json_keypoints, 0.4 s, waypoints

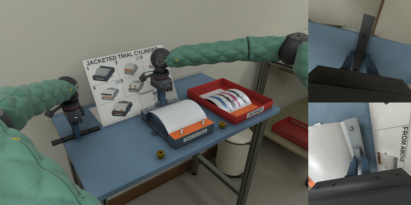R 887 -232 69, -1 0 -100, 100 -8 -1, 11. L 980 147 15, 0 0 -100, 100 -9 0, 35. Base. Camera 150 355 597, 70 -52 -49, -60 -80 -2
{"right": {"points": [887.4, -231.9, 189.2, 871.2, -230.6, 69.3, 902.3, -233.3, 69.2]}, "left": {"points": [979.8, 146.4, 135.3, 1006.8, 144.3, 15.3, 952.4, 149.1, 15.4]}, "base": [0.0, 0.0, 0.000]}

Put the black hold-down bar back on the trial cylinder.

{"right": {"points": [888.0, -230.5, 192.3, 877.1, -229.0, 72.4, 897.1, -230.7, 72.2]}, "left": {"points": [979.7, 146.4, 134.7, 994.3, 145.4, 14.7, 964.8, 148.0, 14.7]}, "base": [-0.1, 0.0, 0.000]}
